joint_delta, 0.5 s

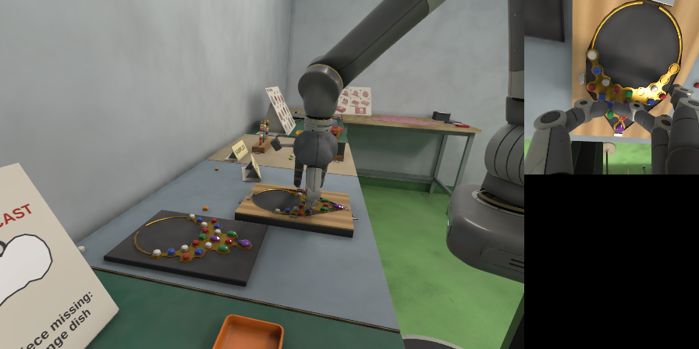R joints -47 13 -28 124 -11 51 68, 458 129 850, 3 -7 -100, 44 -89 8, 6, tips 0 -18 158, 30 102 173, 0 11 160, -30 101 173. Torso joints 625. Base. Camera 217 746 1134, 50 -80 -33, -84 -54 5

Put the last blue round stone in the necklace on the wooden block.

R614574483406544525382495t500504498i500500500m500495497r500500500 B500500500
